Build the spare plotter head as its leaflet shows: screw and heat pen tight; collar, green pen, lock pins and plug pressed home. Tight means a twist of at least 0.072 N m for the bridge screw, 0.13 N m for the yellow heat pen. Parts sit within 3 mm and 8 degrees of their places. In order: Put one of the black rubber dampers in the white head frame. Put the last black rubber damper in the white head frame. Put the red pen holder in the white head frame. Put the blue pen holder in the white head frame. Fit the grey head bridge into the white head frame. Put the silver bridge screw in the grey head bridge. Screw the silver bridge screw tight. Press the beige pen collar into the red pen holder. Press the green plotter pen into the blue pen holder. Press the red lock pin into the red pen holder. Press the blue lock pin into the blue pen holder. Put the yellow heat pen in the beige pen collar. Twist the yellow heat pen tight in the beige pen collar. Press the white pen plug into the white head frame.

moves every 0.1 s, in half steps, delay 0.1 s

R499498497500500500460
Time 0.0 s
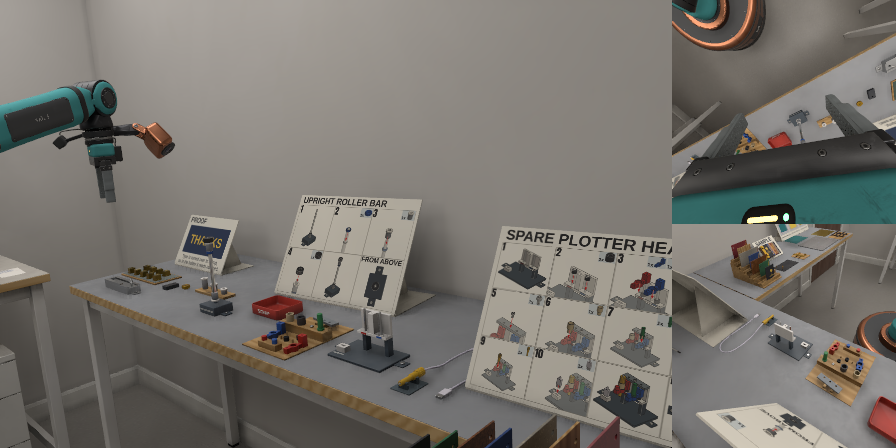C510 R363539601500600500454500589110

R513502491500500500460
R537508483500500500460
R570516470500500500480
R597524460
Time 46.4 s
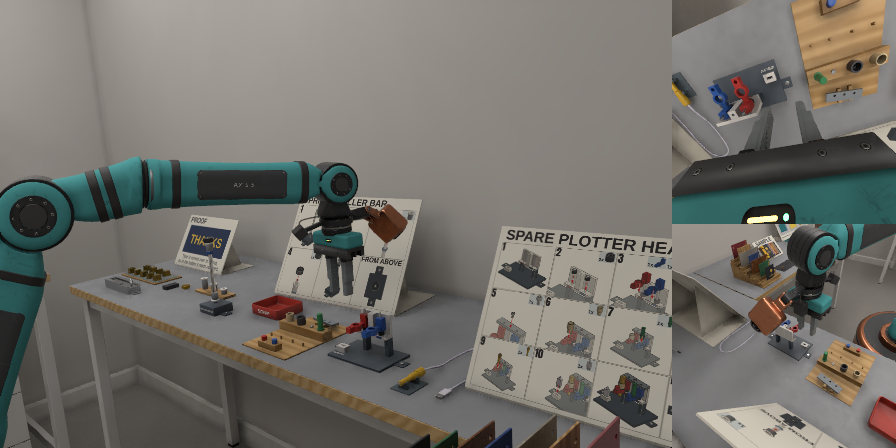C510 R497592556500600500437500577033

R458512615500510500500
R462526602502508501500
R471542579
R478554558
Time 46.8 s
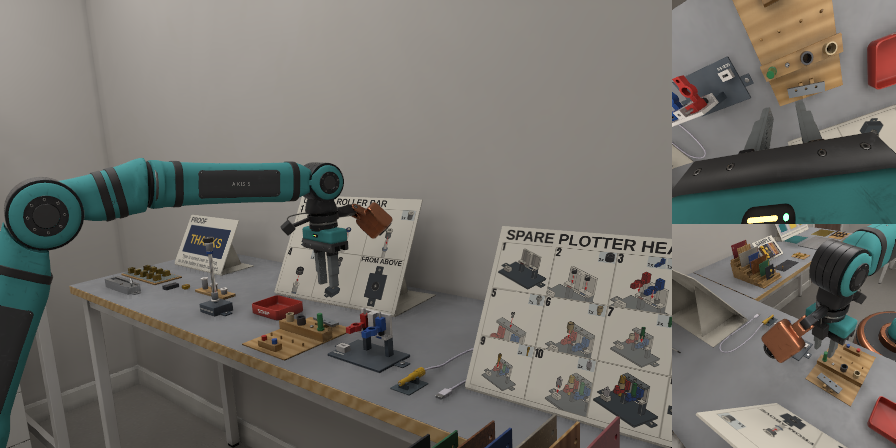C510 R490594576500600499441501581033

R486556538
R490552520
R496542509501500498500
R496534503
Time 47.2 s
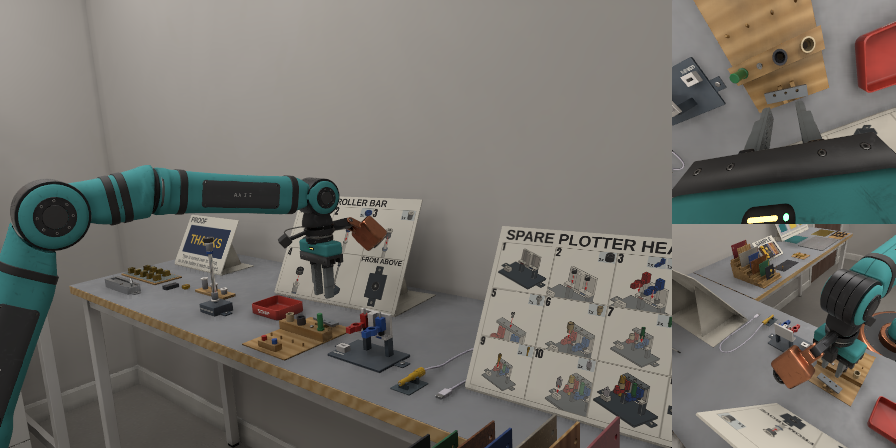C510 R487604585500600500442500581033

R497522501
R498512499
hold
hold
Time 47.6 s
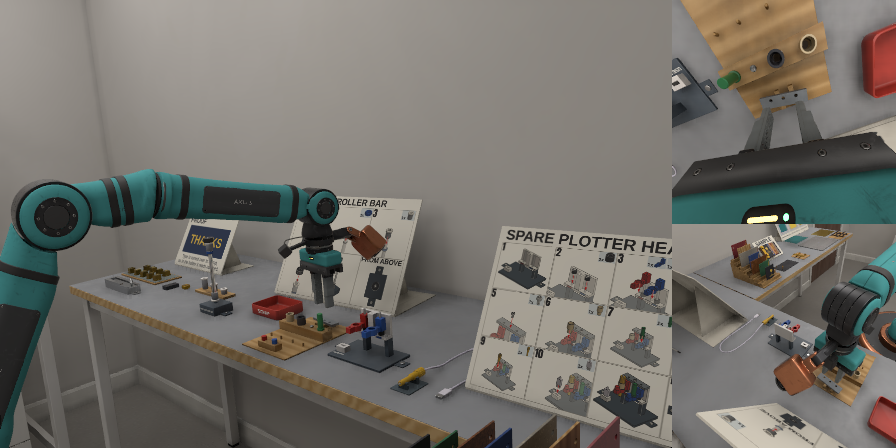C510 R487609585500600500442500581033

R498500499
hold
hold
hold
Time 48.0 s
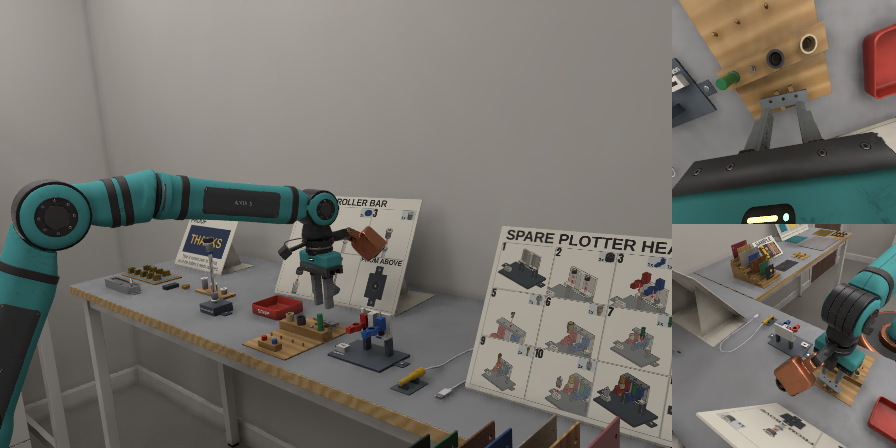C510 R487609585500600500442500581033

hold
hold
R499498497
R500498496
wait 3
R500496500500500500540
R500496500500500500540
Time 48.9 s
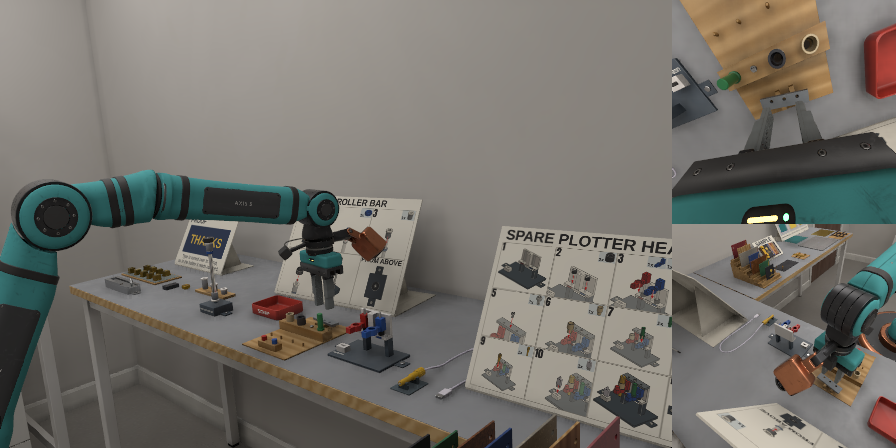C510 R487609585500600500442500581033

R498496499500500500540
R499498497500500500530
hold
hold
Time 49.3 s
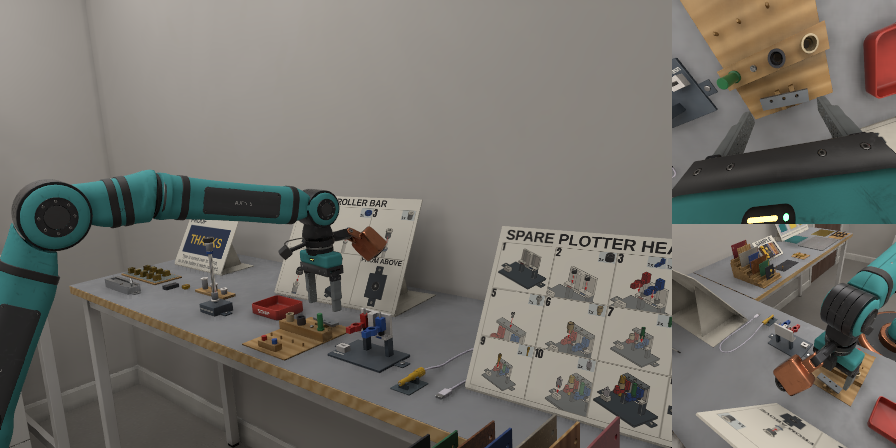C510 R487609585500600500442500581090

R498498499
R498506499
R498518499
R499530497
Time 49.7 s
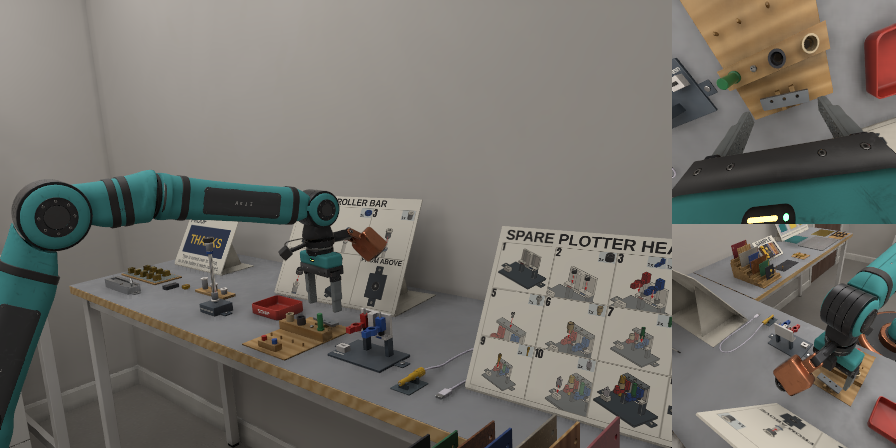C510 R487610585500600500442500581090

R499536497
R499534497
R498528499
R498520499
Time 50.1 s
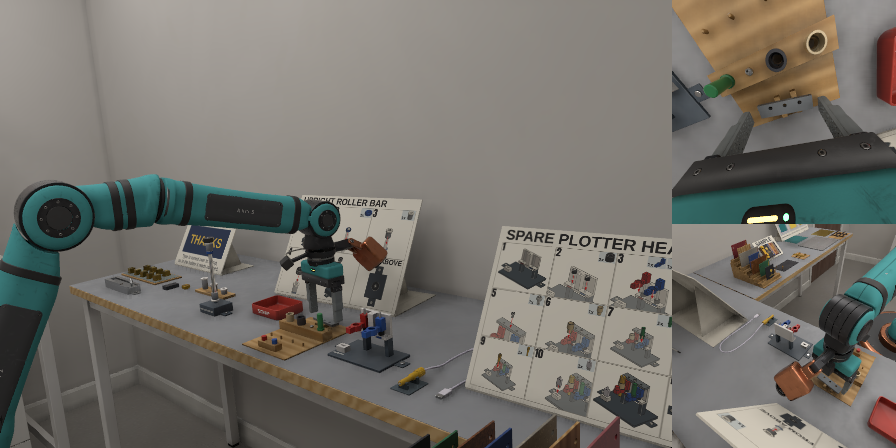C510 R487616585500600500442500581090

R498514499
hold
hold
hold
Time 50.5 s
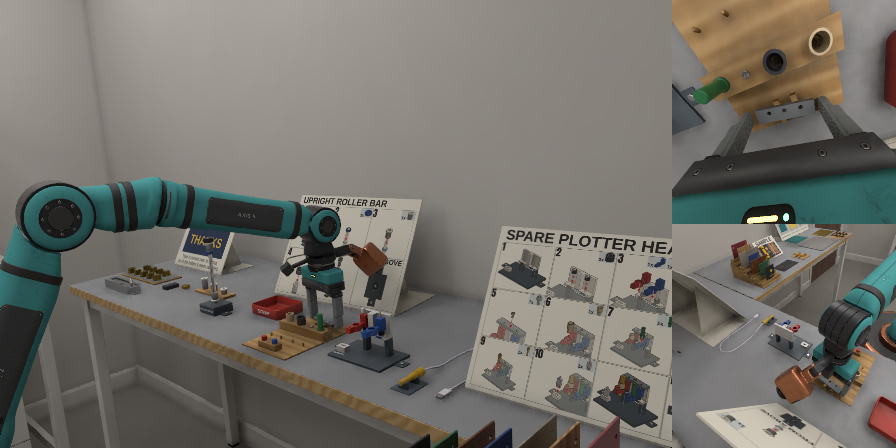C510 R487619585500600500442500581090

hold
R499498497500500500460
R499498497500500500460
R499498497500500500460
R498498499500500500490
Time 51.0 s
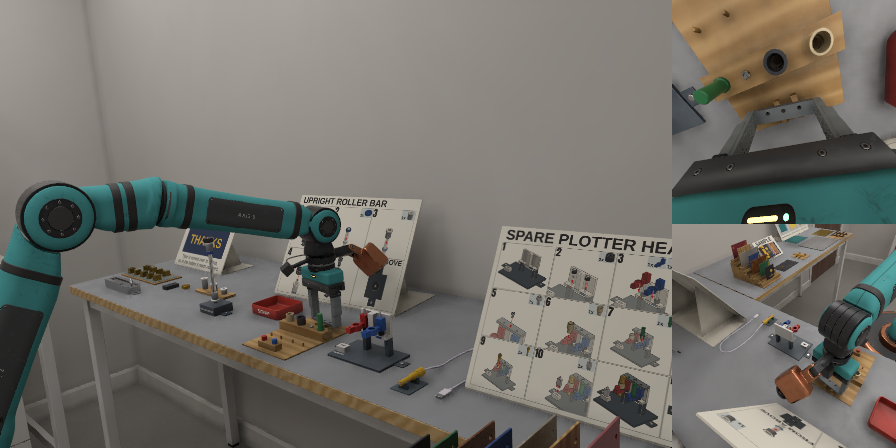C510 R487619585500600500442500581077

R498498499500500500490
R498498499500500500490
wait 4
R498478499
R498456499
R498422499
R500398496
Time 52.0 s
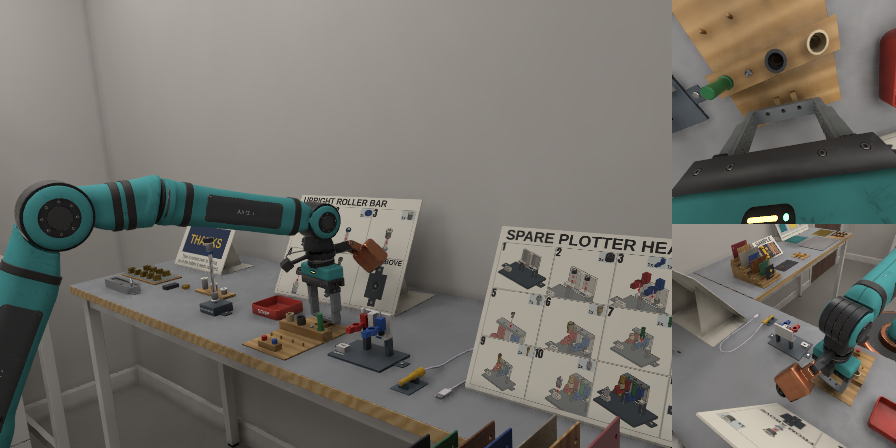C510 R487615585500600500442500581077

R508386484
R517388466
R531412440500496500500
R545440415500492500500
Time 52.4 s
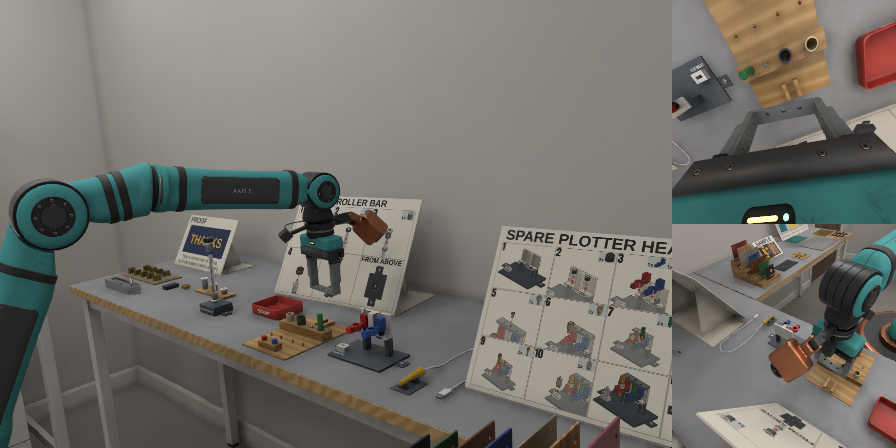C510 R489595580500600500441500581077

R557470396500488500500
R560488389500488500500
R560496391500490500500
R556496394498490499500
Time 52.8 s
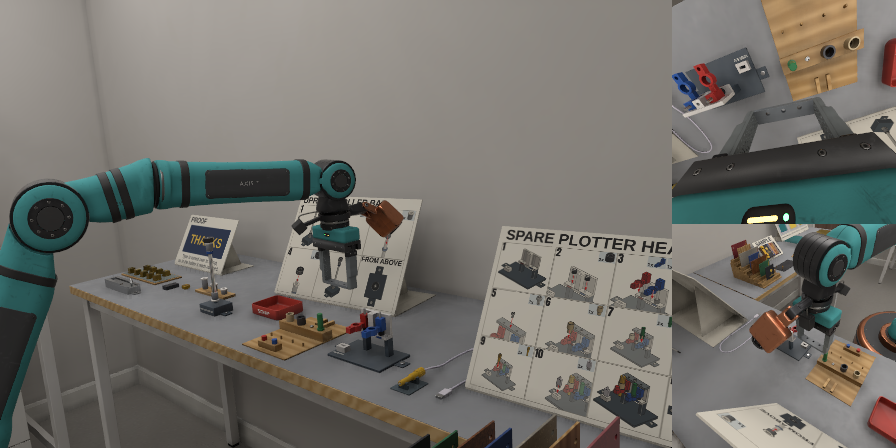C510 R498592565500600500437500577077

R552496401498492499500
R548498410498492499500
R542500423500492500500
R535502432500492500500
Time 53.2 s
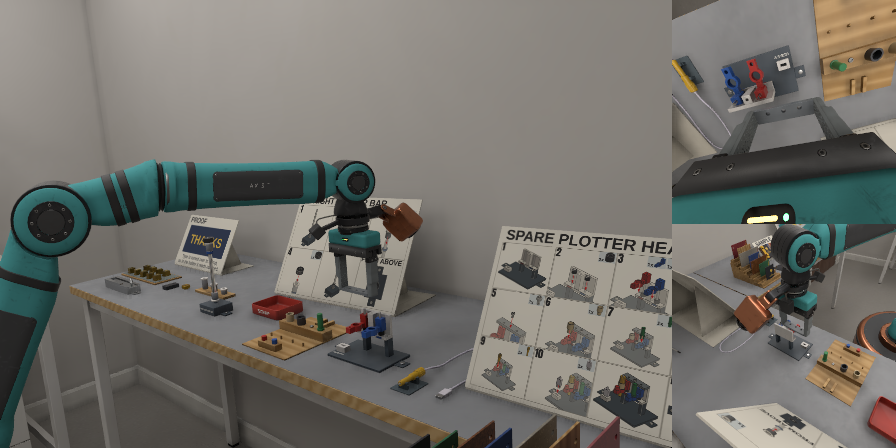C510 R508592547500600500432500574077

R530504443
R522508455498496499500
R515512469
R506514483
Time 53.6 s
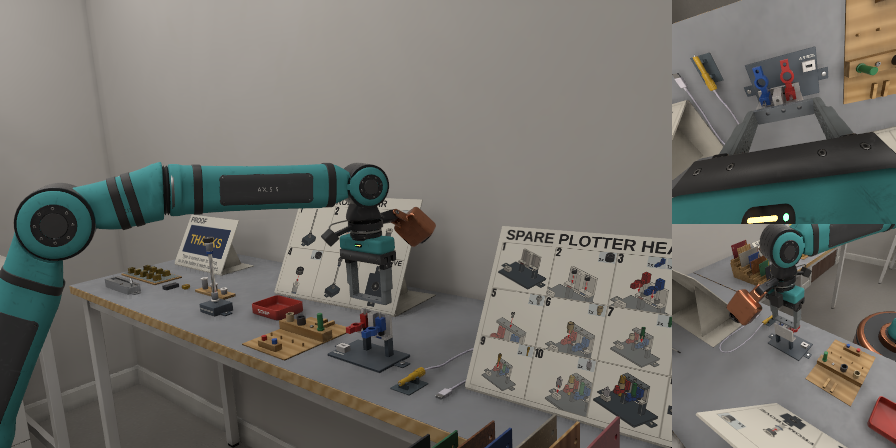C510 R513593539500600500430500572077

R502512492
R499508497
hold
R497500501
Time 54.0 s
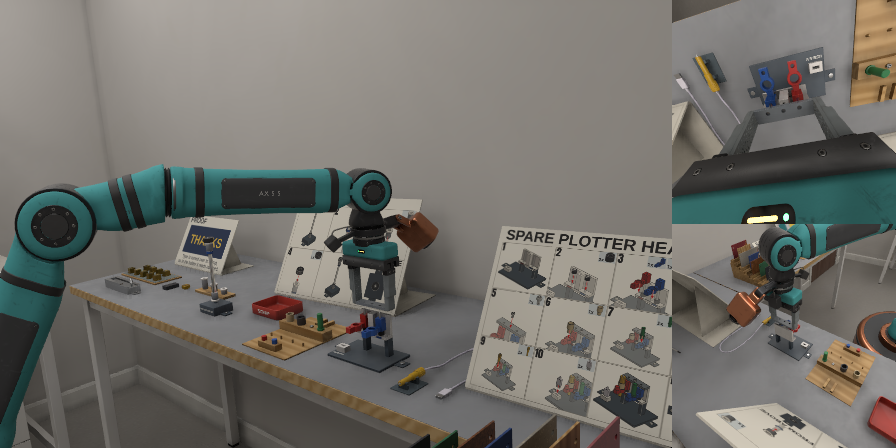C510 R513596537500600499430500571077

R497500501
hold
hold
hold
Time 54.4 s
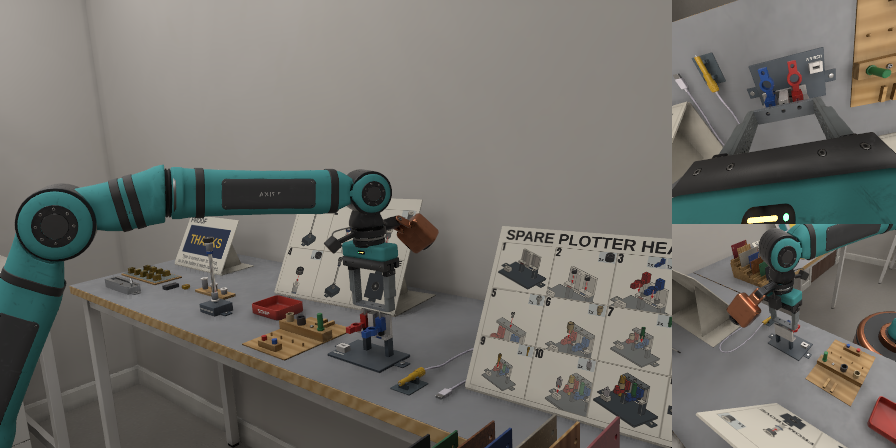C510 R513596537500600499430500571077

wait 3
R496496500
hold
hold
R497500501
R497504501500502500500
R497506501
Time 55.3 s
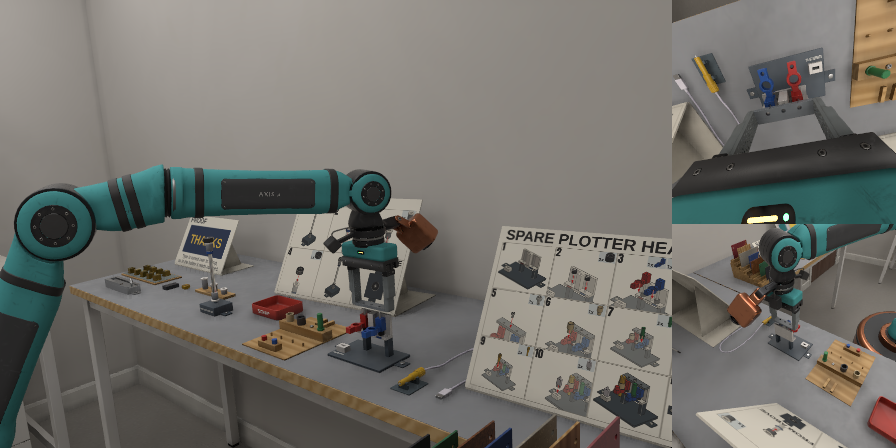C510 R513596537500600499430500571077

R498506499
R498504499
R498504499
R497504501
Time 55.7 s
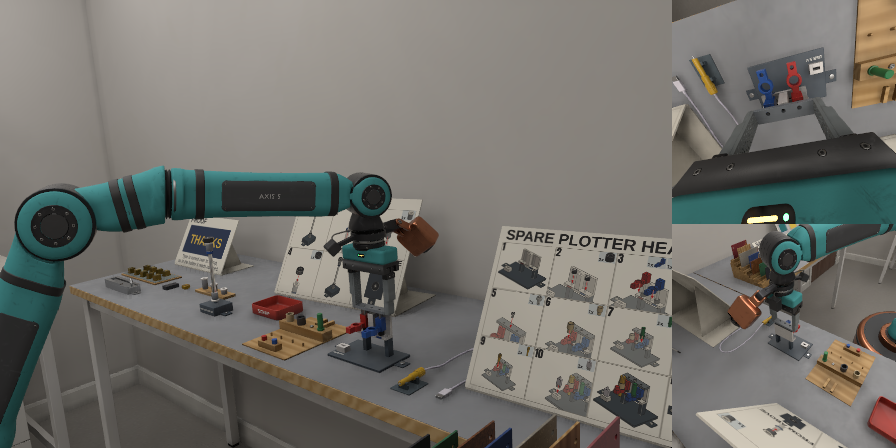C510 R513598537500600499431500572077

R497506501
hold
hold
hold
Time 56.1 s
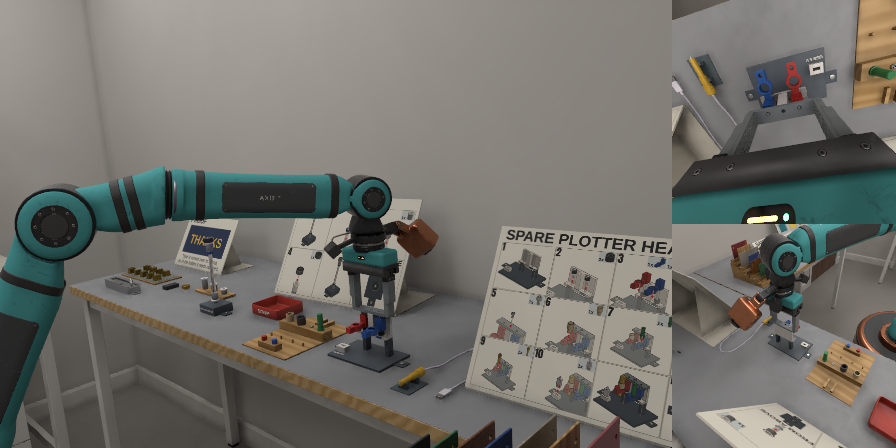C510 R513599537500600499431500572077

hold
R498498499500500500514
R498498499500500500512
hold
hold
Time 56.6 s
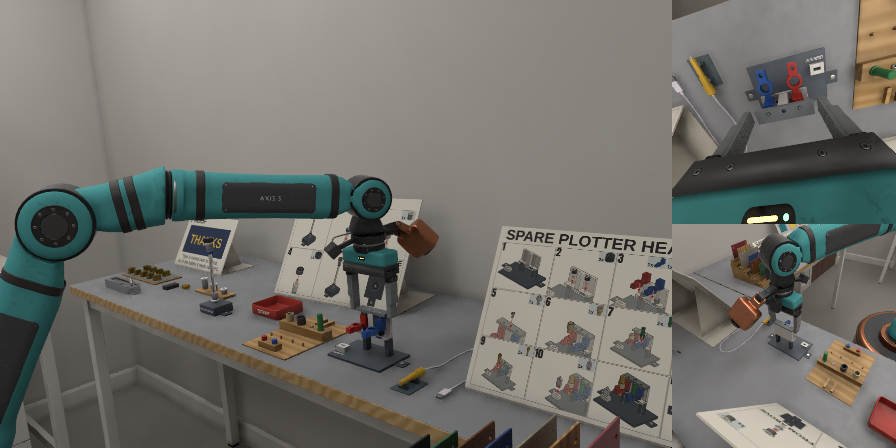C510 R513599537500600499431500572089

R497494501
R497488501
R497478501
R497464501
R497464501
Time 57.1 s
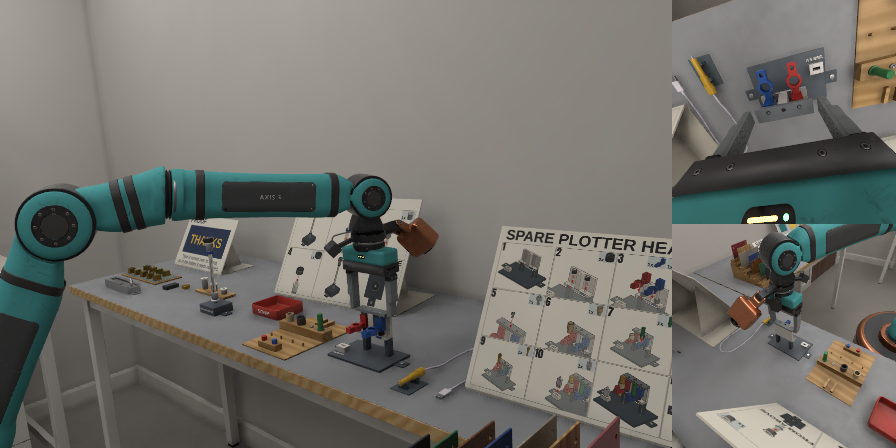C510 R513597537500600499431500572089

R496474500
hold
hold
hold
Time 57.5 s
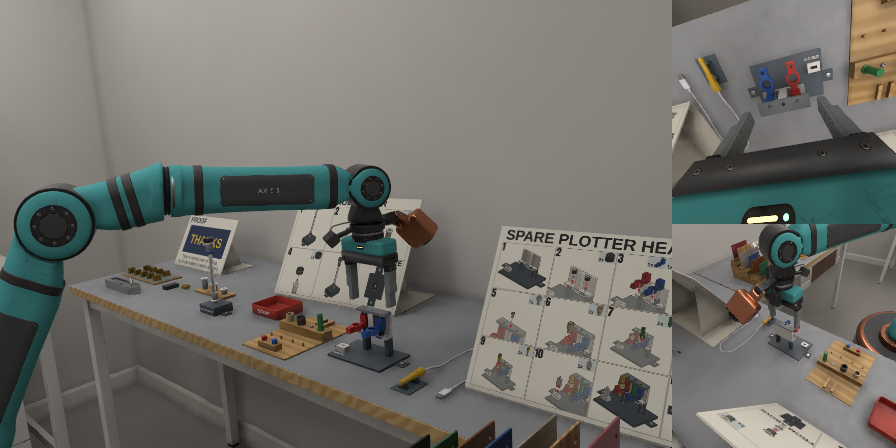C510 R513593537500600499431500572089

R485496513501500498460
R468496529501500498460
R443494553501500498460
R426496571500500500460
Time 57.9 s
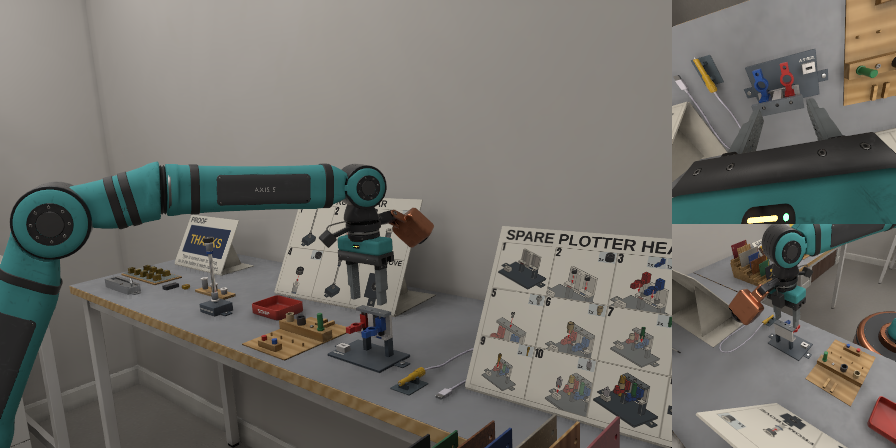C510 R510593540500600500431500572051

R415496583500500500471
R409496587
R409496587
R412500584
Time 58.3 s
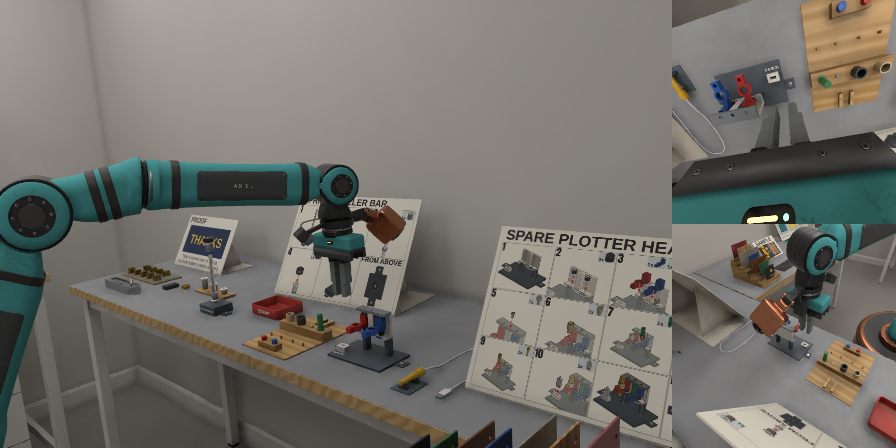C510 R496593554500600499431501572014

R420514577
R432528567502498501500
R447544550
R461552534
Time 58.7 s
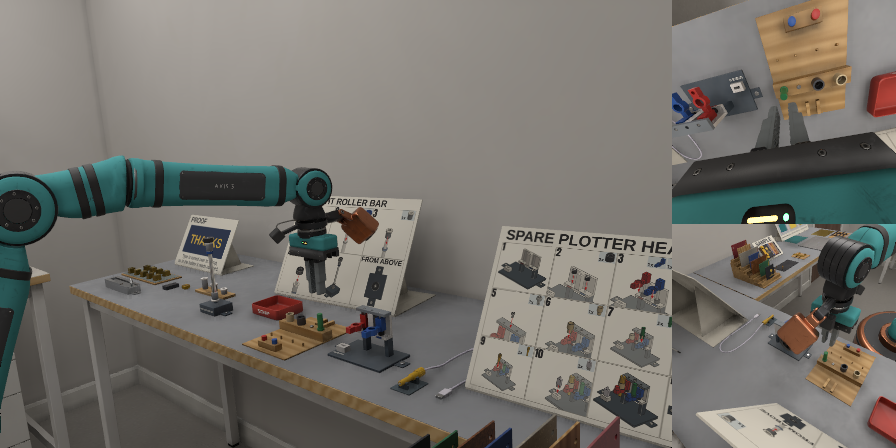C510 R483596567501600500430501572014

R474552521
R486548511
R493538505
R497530501
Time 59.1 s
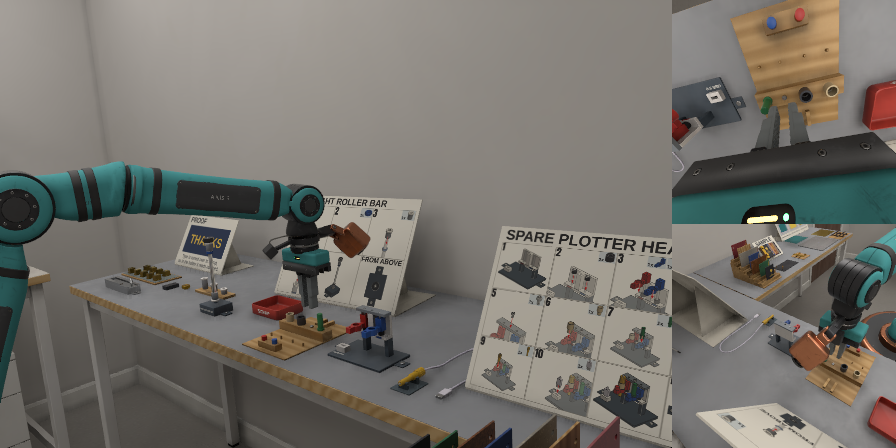C510 R479606571500600500430500571014

R498518499
R498510499
R498504499
hold
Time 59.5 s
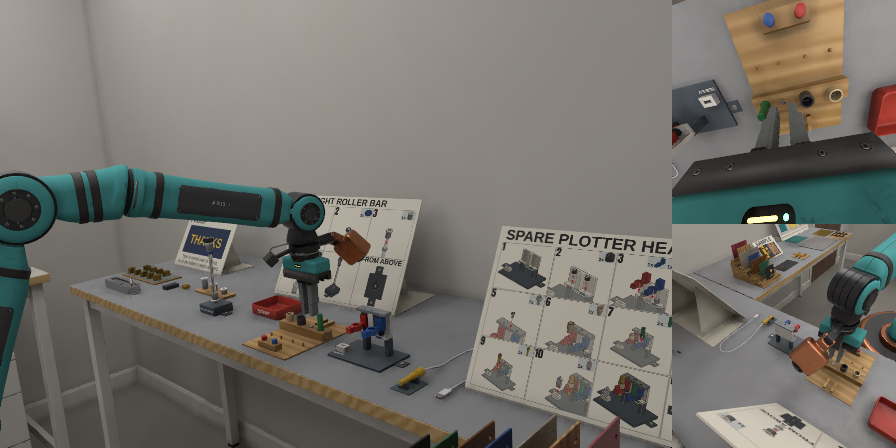C510 R479609571500600500430500571014

R498500499
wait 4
R499498497
hold
hold
R499508497
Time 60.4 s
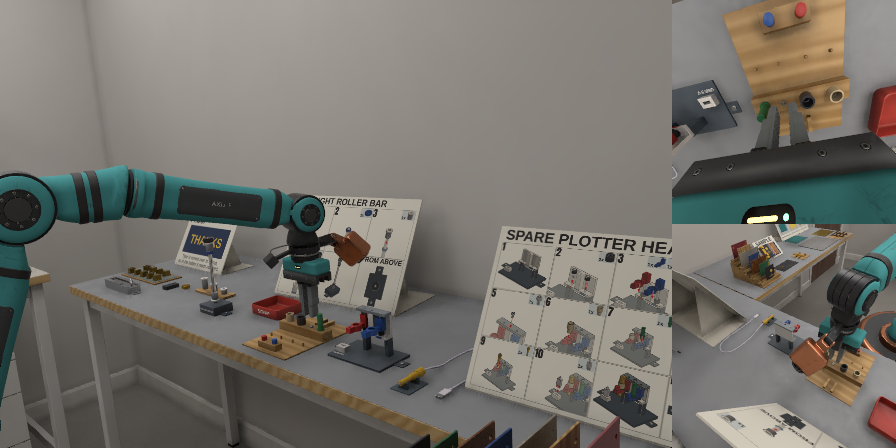C510 R479609571500600500430500571014

R499520497
R499530497
R498530499
R498524499
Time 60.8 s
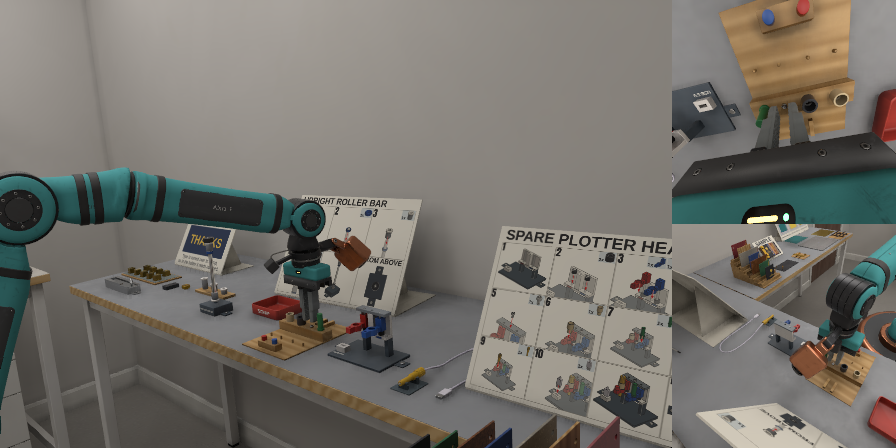C510 R479613571500600500430500571014

R498516499
R498508499
hold
hold
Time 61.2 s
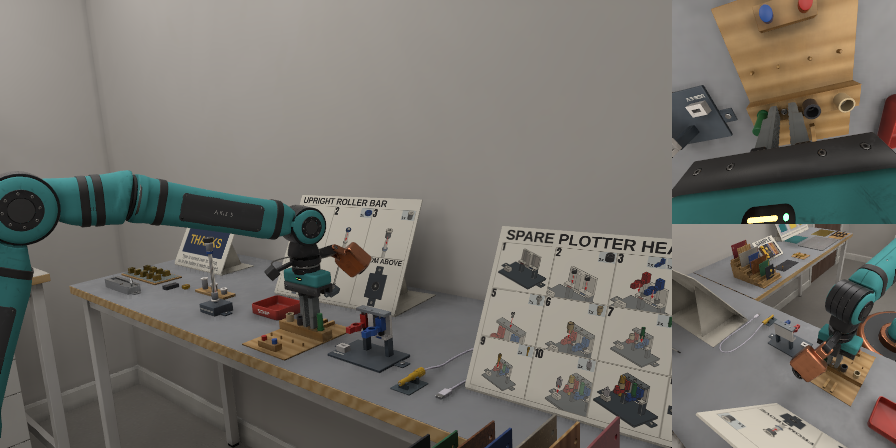C510 R479616571500600500430500571014

hold
R500498500500500500486
hold
hold
hold
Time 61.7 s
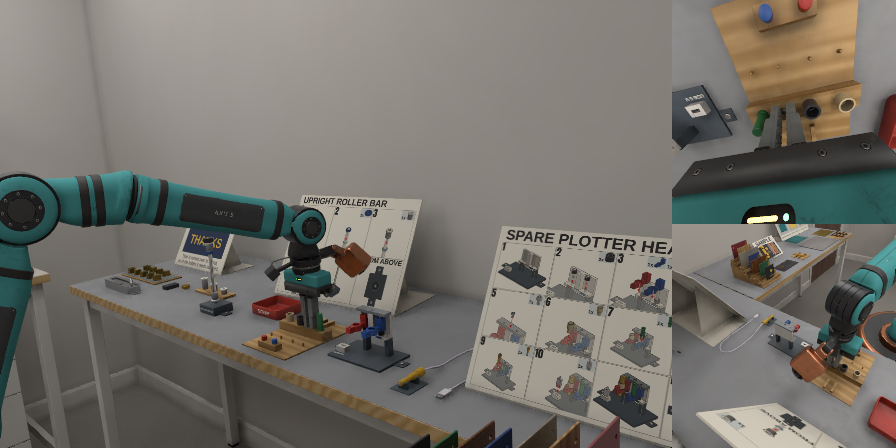C510 R479616571500600500430500571008

hold
hold
R498478499
R499456497
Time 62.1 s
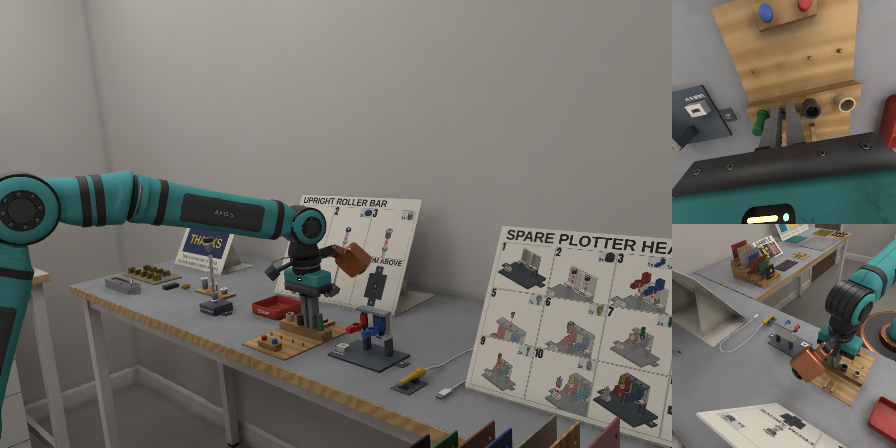C510 R479616571500600500430500571008

R499420497
R503398495
R516390481
R534396461500498500500
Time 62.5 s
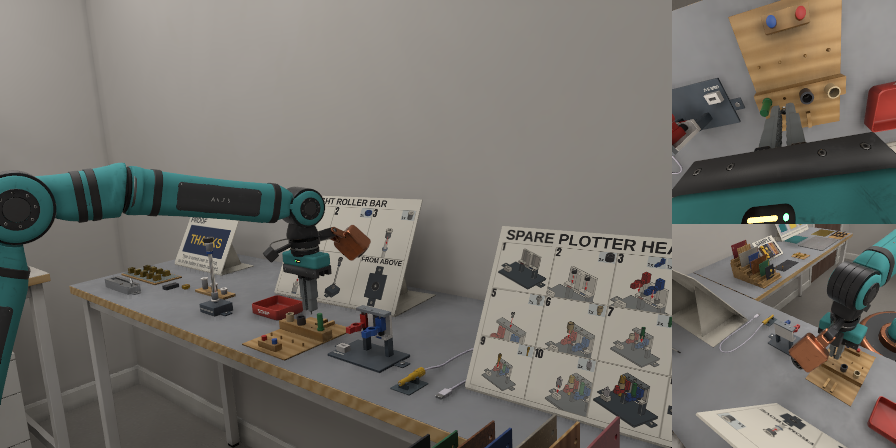C510 R480601570500600500430500571008

R557424437500492500500
R573454422500488500500
R582480413500486500500
R584492414500486500500
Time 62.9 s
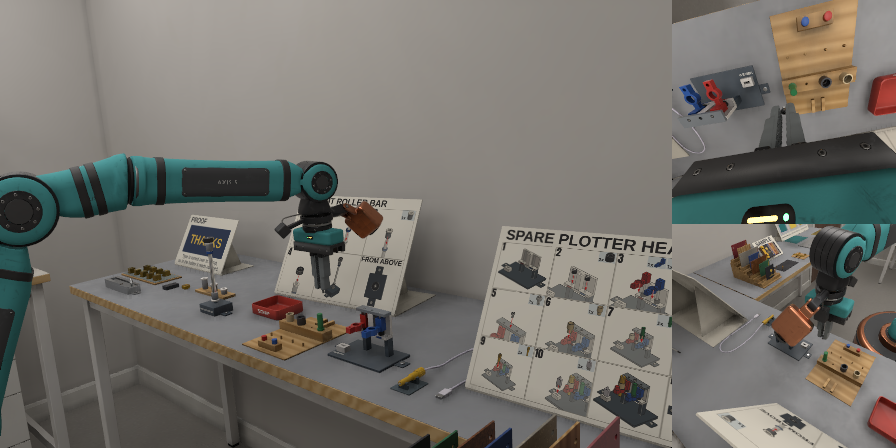C510 R489591560500600501427500568008

R578496418498488499500
R570498425498488499500
R561500434498490499500
R555498442500490500500
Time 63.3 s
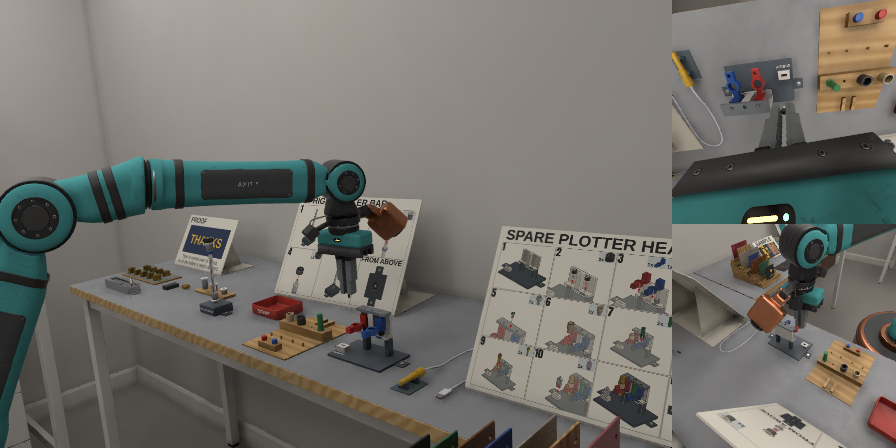C510 R503591547500600500422500562008

R545500453500492500500
R537502460498494499500
R525504472498496499500
R516508481
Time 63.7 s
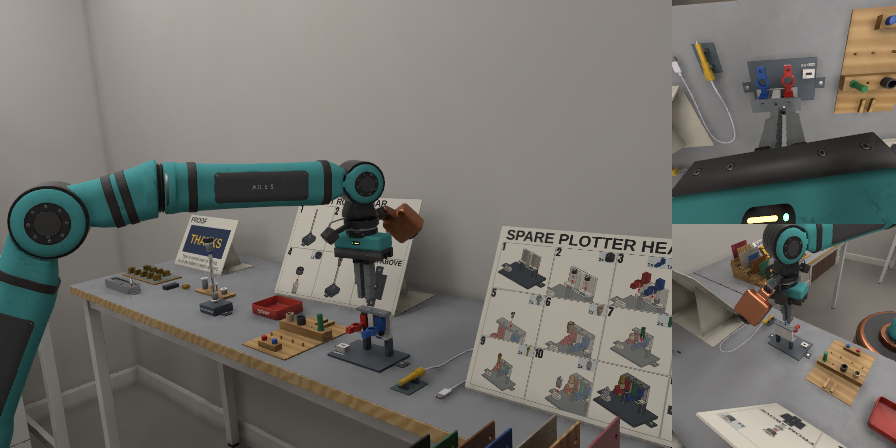C510 R511591538500600500419500559008

R507508490
R502506496
hold
R497500501
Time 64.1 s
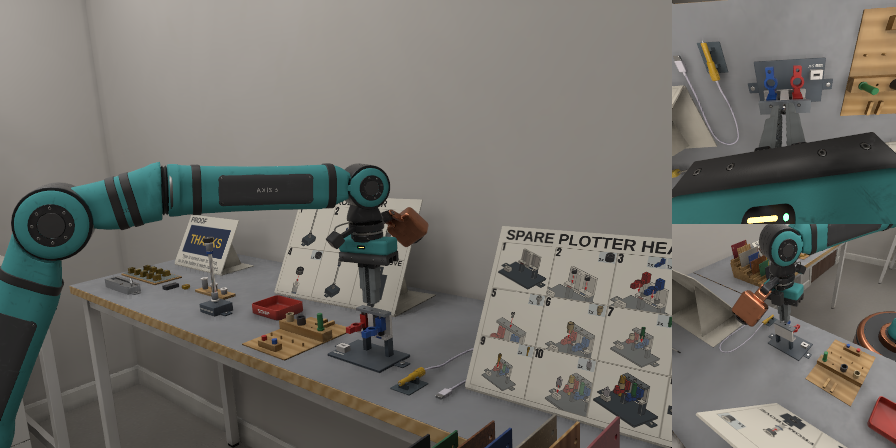C510 R513593536500600500419500558008

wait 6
R497498501
hold
hold
R497500501
R497504501
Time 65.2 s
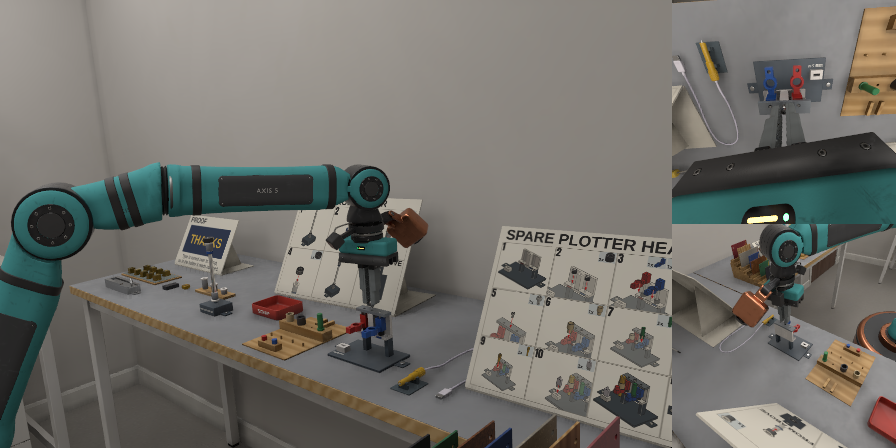C510 R512593537500600500419500558008

R497506501
R497506501
R497506501
R496504500
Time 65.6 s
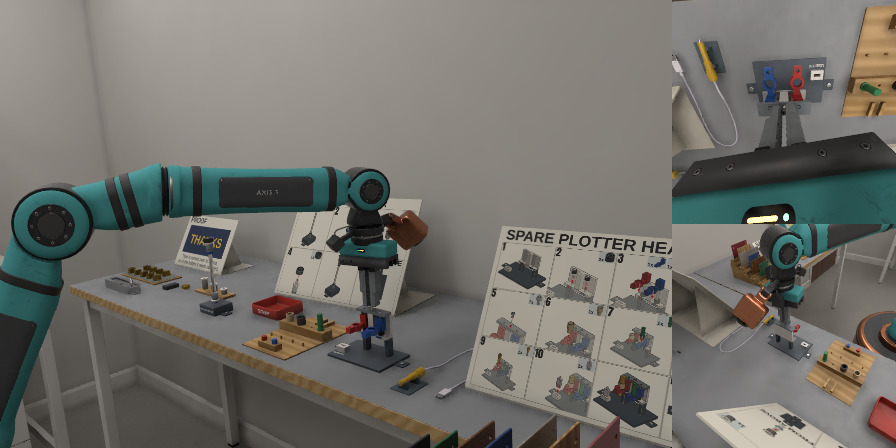C510 R512595537500600500419500558008

R496504498
R498504499
R498504499
R497504501
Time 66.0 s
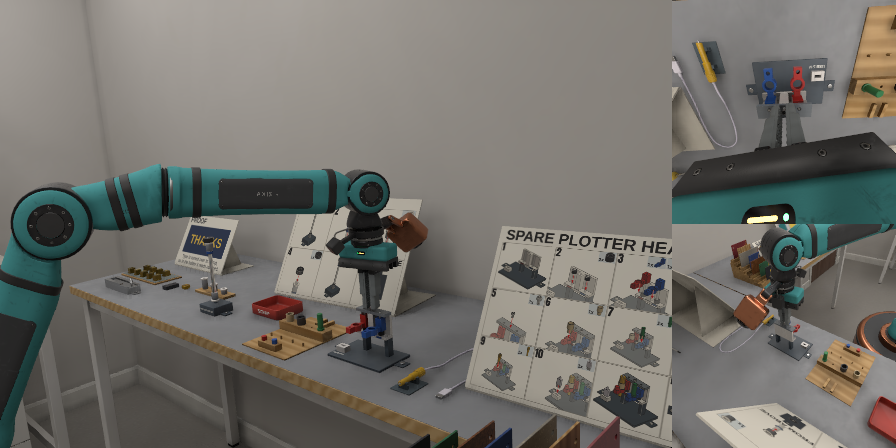C510 R512596537500600500419500558008

hold
hold
R497502501500516500500
R497502501500536500500
R497502501500570500500
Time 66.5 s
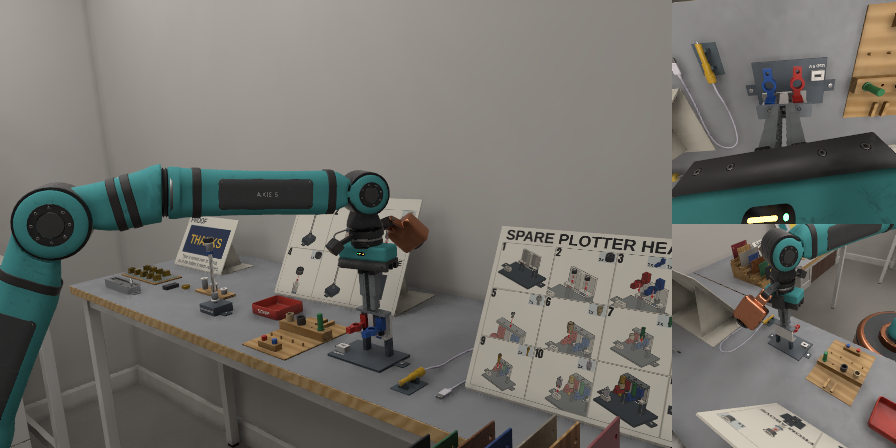C510 R512596537500600500421500562008

R497502501500598500500
R497502501500620500500
R498502499500628500500
R498502499500628500500
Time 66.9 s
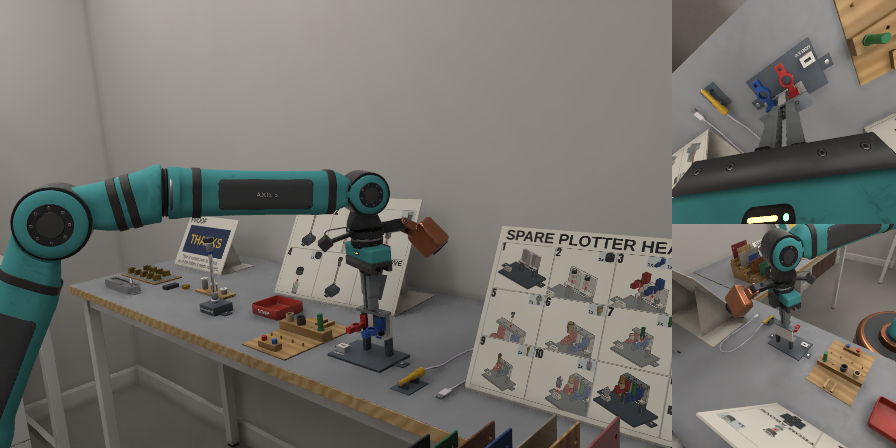C510 R512596537500600500467500594008

R498502499498628499500
R498502499498628499500
R498502499497630501500
R499500497499630502500
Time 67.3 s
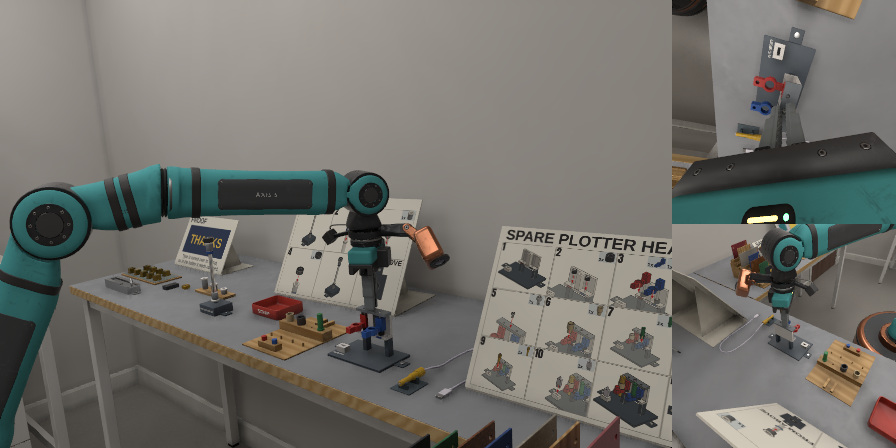C510 R512596537501600501541499591008

R499500497499630502500
R497500496499628502500
R497500496497628501500
R497500496497628501500
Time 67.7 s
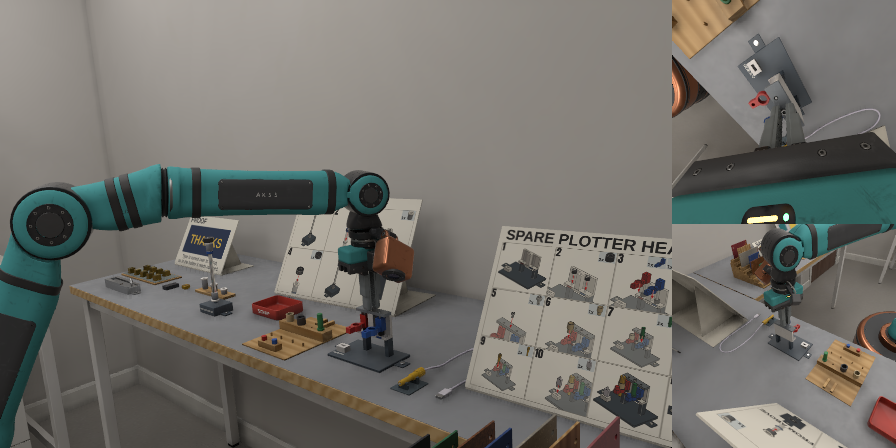C510 R512596537500600501593499537008

R497500496499630502500
R495500496499630502500
R495500496499630502500
R495500496498628504500
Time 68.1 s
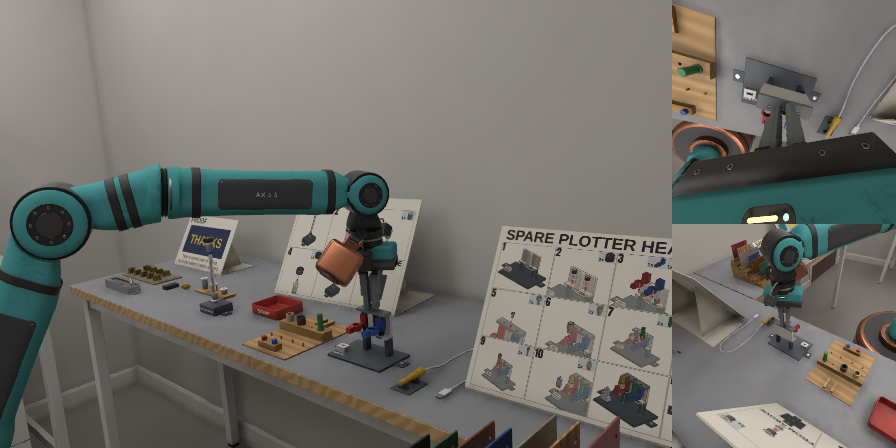C510 R513596537501600501593499462008

R495500496500622504500
R495500497501586503500
R493500497499546502500
hold
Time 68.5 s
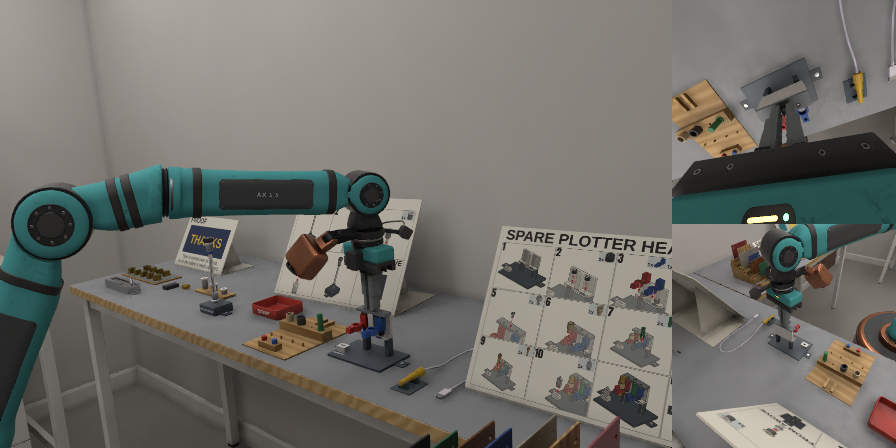C510 R513596537501600500552500415008

hold
hold
R493500497499500502514
R493500497499500502506
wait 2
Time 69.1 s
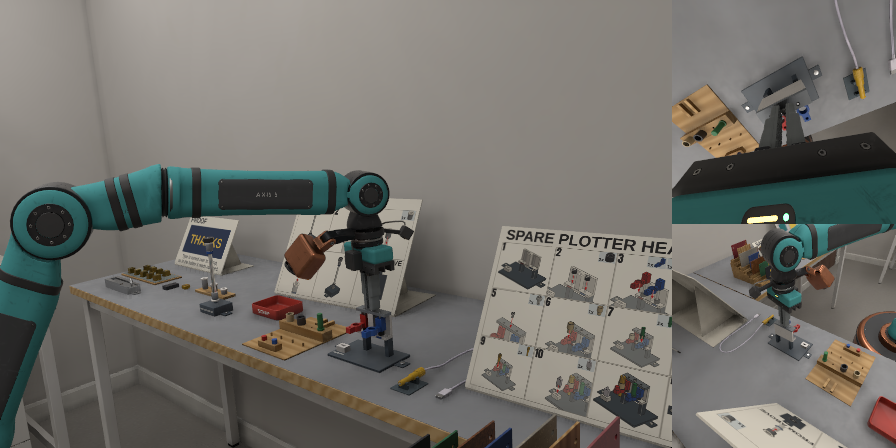C510 R513596537501600501549500413008

hold
hold
R500500500499498502500
R500500500499486502500
